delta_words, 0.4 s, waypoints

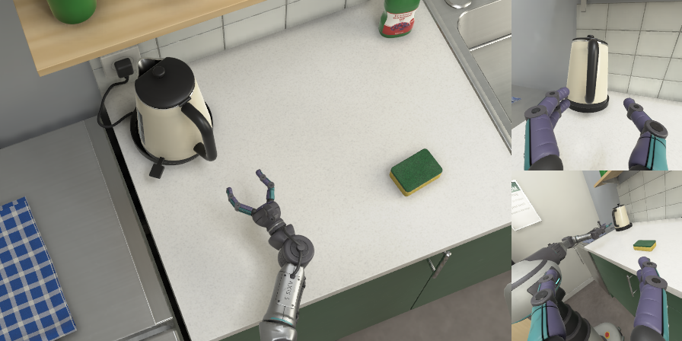R 660 1468 476, -99 7 12, 13 29 95, 83, tips 0 -50 96, 8 49 97, -8 49 97. L -34 1545 653, -57 -9 82, 82 0 57, 58, tips 0 35 96, 8 -34 97, -8 -34 97. Camera 2589, -1 91 40, 100 1 0

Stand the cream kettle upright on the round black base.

R right 0 L left 1 up 1 tipaway 0 close 1t500497500i500500500m500499499
